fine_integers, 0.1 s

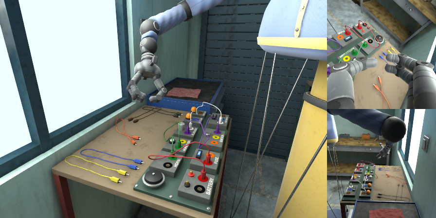R 589 -133 214, 6 70 -71, 95 17 25, 18, tips 0 -21 159, 15 20 160, -15 20 160. Base. Camera 600 581 453, -10 -93 -36, -99 10 1
58861,-13335,21444,-15584,-20633,-8929,1819,0,-2097,15868,1517,1966,15996,-1517,1977,16024,0,0,0

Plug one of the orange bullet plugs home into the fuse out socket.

59284,-13866,20122,-15583,-20632,-8929,2058,0,-2286,15869,1517,2052,15995,-1517,2007,16020,-1,4,1
